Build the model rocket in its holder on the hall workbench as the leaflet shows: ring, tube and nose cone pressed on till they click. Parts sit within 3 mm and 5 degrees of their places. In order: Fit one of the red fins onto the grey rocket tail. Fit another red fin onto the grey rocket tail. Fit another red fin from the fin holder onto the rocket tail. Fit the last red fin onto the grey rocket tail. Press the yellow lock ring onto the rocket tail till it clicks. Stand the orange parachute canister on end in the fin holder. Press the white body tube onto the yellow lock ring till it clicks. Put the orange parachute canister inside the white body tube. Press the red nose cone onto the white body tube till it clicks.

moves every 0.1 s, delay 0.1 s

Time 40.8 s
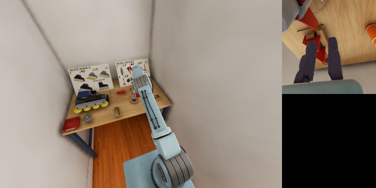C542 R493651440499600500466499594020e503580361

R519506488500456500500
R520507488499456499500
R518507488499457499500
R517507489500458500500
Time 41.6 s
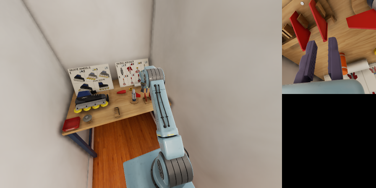C542 R508657431500600500400500491020e519568359

R501506499500485500500
R500502500
hold
hold
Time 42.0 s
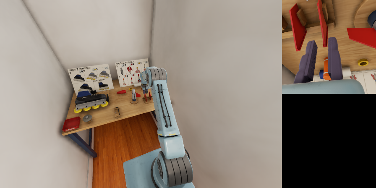C542 R509659430500600500405500467020e521569360

R503506501
R505512501
R505514501
R504512501
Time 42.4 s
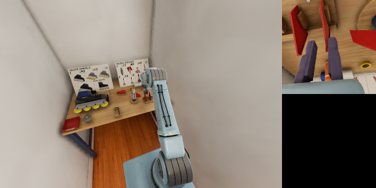C542 R510663430500600500405500468020e521570361

R502507501
hold
hold
R500500500500500500480
hold
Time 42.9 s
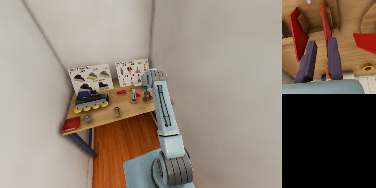C542 R511665431500600500405500468020e522572362

hold
hold
hold
hold
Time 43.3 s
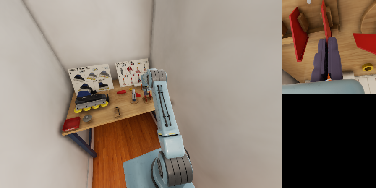C542 R511665431500600500405500468002e522572362

hold
hold
R500486500
R498472499
R491467495
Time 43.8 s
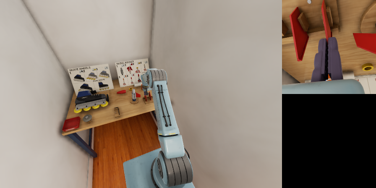C542 R511663430500600500405500468002e522571361

R482470490
R469468482
R460467477
R456471478
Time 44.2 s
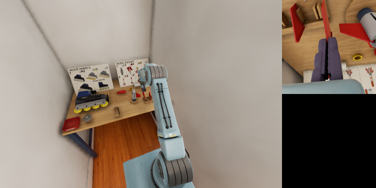C542 R503649426500600500405500468002e518561355

R458479484
R469492492
R483503499
R494506501
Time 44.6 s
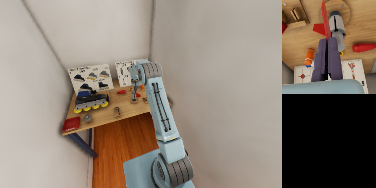C542 R486640419500600500405500468002e510556348

hold
hold
hold
R499501502500499500500
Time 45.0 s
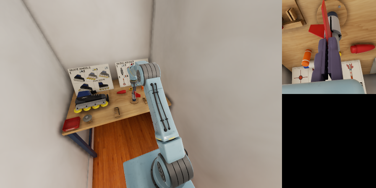C542 R484641419500600500405500468002e509557349

R498503503500498500500
R498504503
R499503502
R499504501
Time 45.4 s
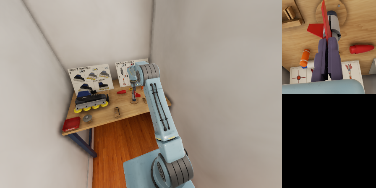C542 R484642420500600500406500466002e508558350

R500505500
R500503500
hold
hold
hold
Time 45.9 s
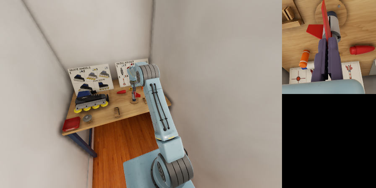C542 R484644420500600500406500466002e508559350

R500511500
R500522500
R500529500
R500528499
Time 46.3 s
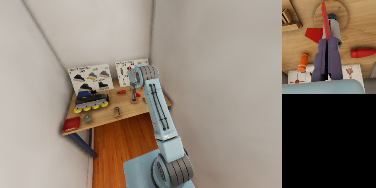C542 R484650420500600500406500466002e508561351

R500524499
R500518500
R500509500
R500503500
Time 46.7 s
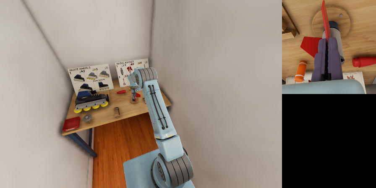C542 R484659420500600500406500466002e507566355

hold
hold
R500500500500500500514
hold
hold
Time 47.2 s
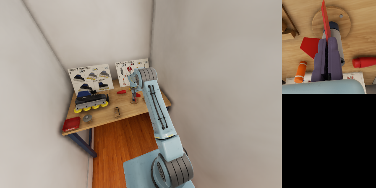C542 R484659420500600500406500466006e507566355

hold
hold
hold
R499498500
R498496499
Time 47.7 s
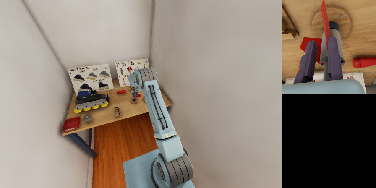C542 R484659420500600500406500466020e507566355

R498488499
R500481500
R509482502
R520489504
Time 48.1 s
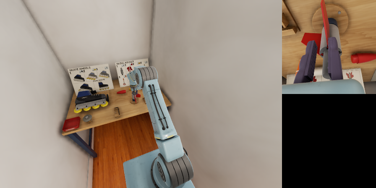C542 R483653420500600500406500466020e507563353

R535496510
R546500515500501500500
R552505519
R550508520
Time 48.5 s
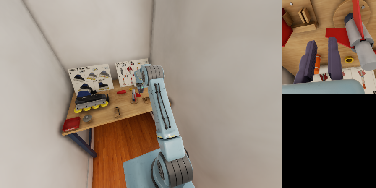C542 R500652425500600500406500467020e515562354

R547510520
R541511519500501500500
R528512513
R514512506
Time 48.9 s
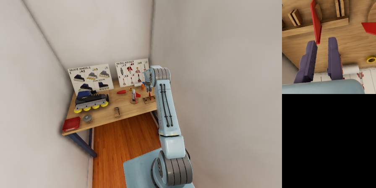C542 R519656433500600500405500468020e526569360

R504508502
R501503501
hold
hold
R502506501
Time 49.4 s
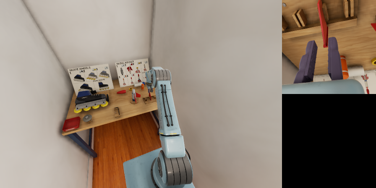C542 R521659434500600500405500468020e528571362

R504511501
R505514502
R504511501
R502507501
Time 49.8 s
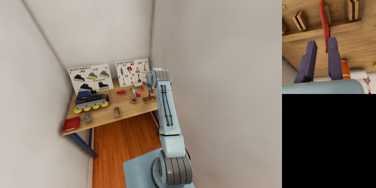C542 R523663435500600500405500468020e528574363

R501503500
hold
R500500500500500500480
hold
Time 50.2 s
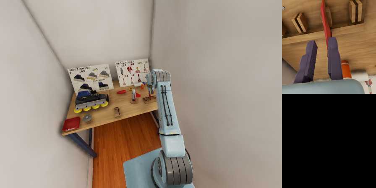C542 R523665435500600500405500468020e529575364

R500500500
hold
hold
hold
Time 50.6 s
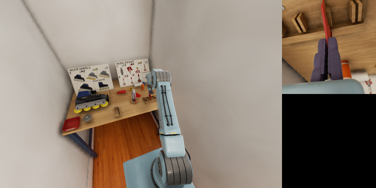C542 R523665435500600500405500468002e529575364

hold
hold
R500487500
R499475500500502500500
R495472497500510500500
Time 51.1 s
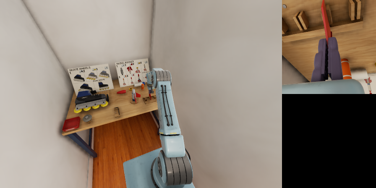C542 R523661435500600500405500468002e529574363

R487476493500519500500
R473477486500527499500
R461476480500532499500
R454477477500532500500
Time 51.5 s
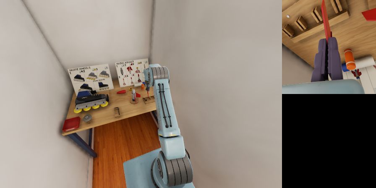C542 R515650430500600500400500500002e523566358

R453478477500532500500
R452480477500532500500
R450482478500532500500
R450486482500533500500e469494483
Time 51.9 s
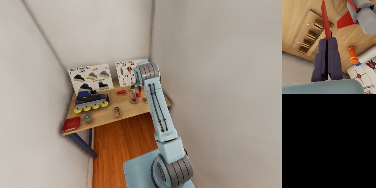C542 R494641420500600500412500547002e508557349

R451490490500533500500
R461496507500533500500
R472502520500532500500
R486508520500526500500
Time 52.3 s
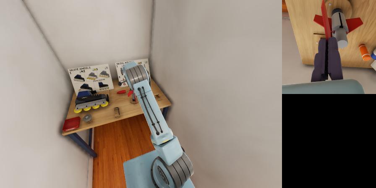C542 R475638419500600500445500584002e495558344

R496511513501518500500
R501507506501510500500
R501503502
hold
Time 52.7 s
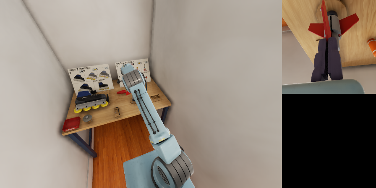C542 R473641424500600500466500594002e491567348

hold
R501502502
R502503503
R502504502
R502503501
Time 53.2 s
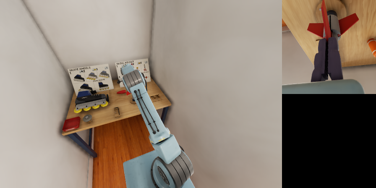C542 R473642425500600500466500594002e491567349

R501504500
R500504500
R500503500
hold
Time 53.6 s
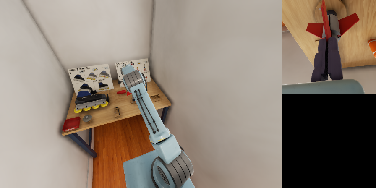C542 R474643425500600500466500594002e491568349

hold
hold
R499511500
R499522500
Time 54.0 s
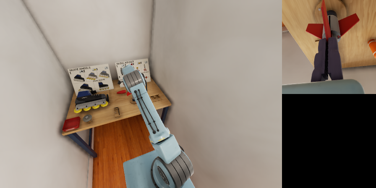C542 R474644425500600500466500594002e491568349

R499529500
R500528500
R500524500
R500517500
